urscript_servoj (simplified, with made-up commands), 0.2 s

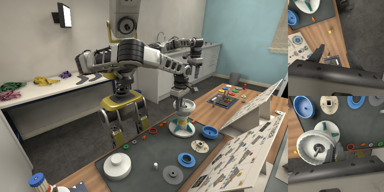R joints 105 -8 -112 88 -73 67 -96, 361 102 185, 1 0 -100, 9 -100 0, 9. L joints 78 107 -67 132 -80 96 -92, 251 401 275, 1 0 -100, -87 49 -1, 70. Torso joints 456. Base. Camera 728 -448 578, -69 58 -44, 66 75 -3
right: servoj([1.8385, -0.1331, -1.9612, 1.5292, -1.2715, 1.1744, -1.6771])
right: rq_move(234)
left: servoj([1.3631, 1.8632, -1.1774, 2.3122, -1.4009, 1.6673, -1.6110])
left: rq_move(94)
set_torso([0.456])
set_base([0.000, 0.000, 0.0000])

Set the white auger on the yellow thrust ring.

right: servoj([1.8026, -0.1404, -1.9895, 1.5230, -1.3027, 1.1412, -1.6708])
right: rq_move(255)
set_base([0.000, 0.000, 0.0001])
